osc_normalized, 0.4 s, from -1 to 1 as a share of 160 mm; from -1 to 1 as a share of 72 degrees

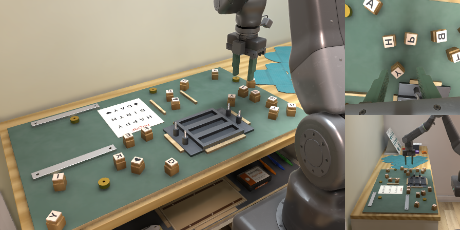R 532 -213 115, 0 0 -100, -98 -19 0, 46. Base. Camera -143 423 528, 74 -42 -52, -51 -86 -3

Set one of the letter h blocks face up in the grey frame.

[0.122, -0.223, -0.039, -0.001, 0.000, -0.018, 0.16, 0.000, 0.000, 0.000]
